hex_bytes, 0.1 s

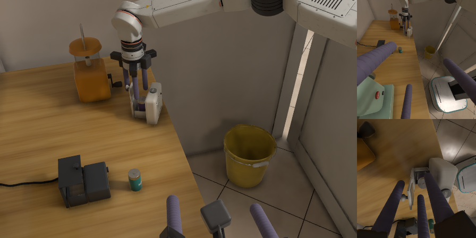R -150 674 932, -1 100 -3, 82 2 58, 52. L 38 426 264, -6 44 89, 93 -30 21, 116. Camera 765, -1 65 76, 100 2 0

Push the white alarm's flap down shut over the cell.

8188037368008008008DC800800800800800800000
